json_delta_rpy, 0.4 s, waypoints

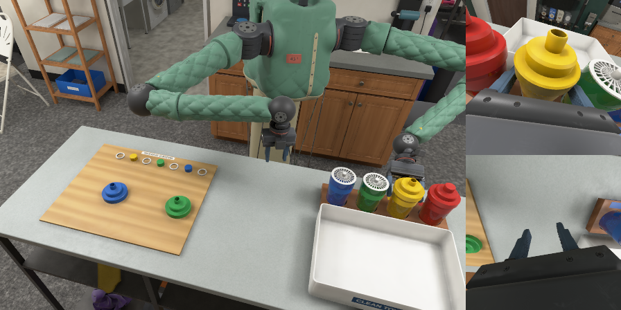R 610 -238 176, 1 0 -100, 11 99 0, 52. L 812 174 117, 85 -39 -34, -42 -91 0, 92. Base. Camera 1441 -554 987, -73 14 -67, 18 98 1

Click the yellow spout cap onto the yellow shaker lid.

{"right": {"position": {"x": -45.5, "y": -83.2, "z": -20.0}, "rotation": {"roll": -0.1, "pitch": 0.4, "yaw": 6.2}, "grip": 0.46}, "left": {"position": {"x": 0.0, "y": -0.7, "z": -0.6}, "rotation": {"roll": -0.1, "pitch": 0.0, "yaw": 0.0}}, "base": {"forward": 0.0, "left": 0.1, "turn_left": 0.0}}
